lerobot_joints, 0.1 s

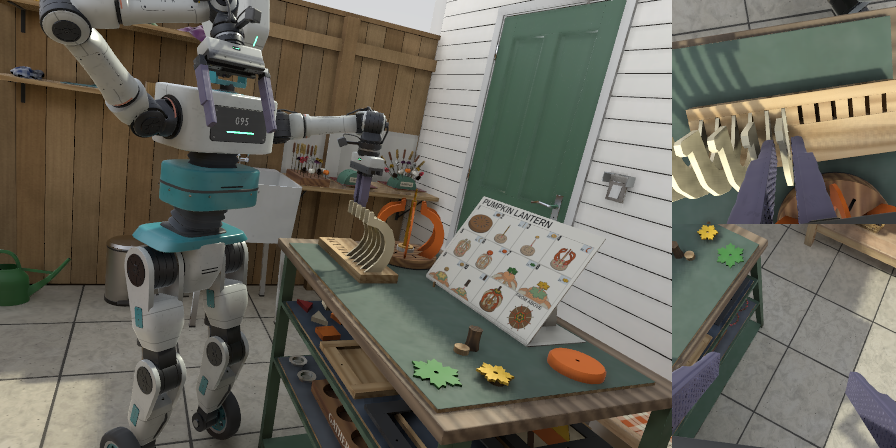R joints 153 51 -112 113 107 -90 66, 442 -252 401, 49 -9 -87, -17 -99 0, 128. L joints 108 54 -100 110 102 -91 -64, 427 243 178, 0 0 -100, -87 49 0, 16. Torso joints 403. Base. Camera 1191 -903 459, -57 78 -24, 77 61 16
{"right_j1.pos": 152.5, "right_j2.pos": 51.2, "right_j3.pos": -112.3, "right_j4.pos": 113.2, "right_j5.pos": 107.2, "right_j6.pos": -90.4, "right_j7.pos": 65.8, "right_grip.pos": 100, "left_j1.pos": 108.5, "left_j2.pos": 53.6, "left_j3.pos": -99.9, "left_j4.pos": 110.1, "left_j5.pos": 101.7, "left_j6.pos": -91.0, "left_j7.pos": -64.0, "left_grip.pos": 13, "t1.pos": 402.8, "forward.pos": 0.0, "left.pos": 0.0, "turn_left.pos": 0.0}

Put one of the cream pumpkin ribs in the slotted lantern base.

{"right_j1.pos": 152.5, "right_j2.pos": 51.2, "right_j3.pos": -112.3, "right_j4.pos": 113.2, "right_j5.pos": 107.2, "right_j6.pos": -90.4, "right_j7.pos": 65.8, "right_grip.pos": 100, "left_j1.pos": 108.0, "left_j2.pos": 53.7, "left_j3.pos": -100.0, "left_j4.pos": 110.3, "left_j5.pos": 101.2, "left_j6.pos": -90.6, "left_j7.pos": -63.9, "left_grip.pos": 13, "t1.pos": 402.8, "forward.pos": 0.0, "left.pos": 0.0, "turn_left.pos": 0.0}
